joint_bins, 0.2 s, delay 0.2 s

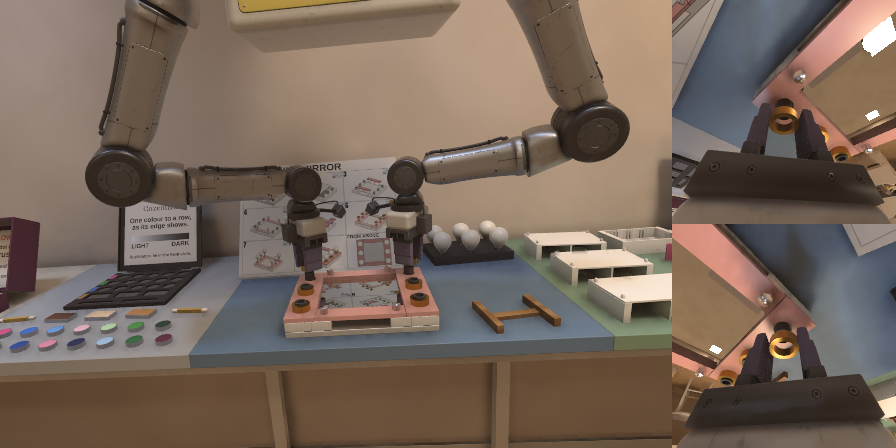R joints 11 33 -80 113 16 -82 23, 180 -100 77, 1 1 -100, 82 -57 0, 32. L joints -3 31 -63 114 11 -85 11, 177 116 76, 1 0 -100, -82 -58 0, 33. Torso joints 646. Base. Camera -645 -13 361, 97 7 -24, 6 -100 -8

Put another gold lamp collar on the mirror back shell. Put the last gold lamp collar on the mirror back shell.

128 127 128 127 128 126 128 1 128 128 128 128 128 128 128 0 128 128 128 128
